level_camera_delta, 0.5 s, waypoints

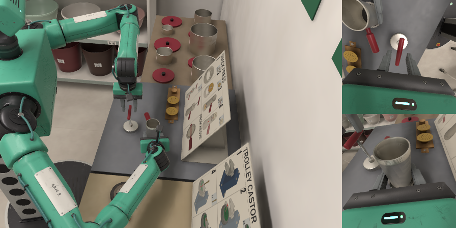R -38 942 810, -13 40 91, 99 1 13, 54. L -136 857 872, -1 100 0, -100 -1 0, 36. Camera 979, 3 71 70, 100 -4 0

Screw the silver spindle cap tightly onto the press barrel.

R500500500500500500490 L501521499500500500500
